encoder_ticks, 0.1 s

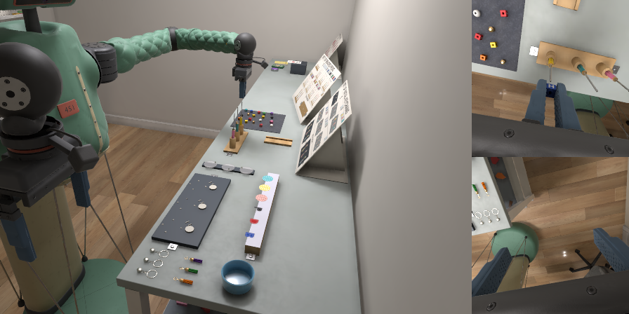R joints 18 109 -6 123 112 -91 30, 508 -538 1191, 0 0 -100, 0 -100 0, 110. L joints 87 87 -80 123 -86 96 35, 561 517 1055, 0 0 -100, -2 -100 0, 12. Torso joints 654. Base. Camera 834 -859 1526, -18 86 -48, 97 23 4
2258,3284,1985,3452,3325,1010,2387,110,3043,3039,1141,3450,1067,3145,2449,12,654,0,0,2048

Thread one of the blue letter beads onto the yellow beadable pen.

2258,3284,1985,3452,3325,1010,2387,110,3041,3038,1140,3450,1066,3144,2450,9,654,0,0,2048
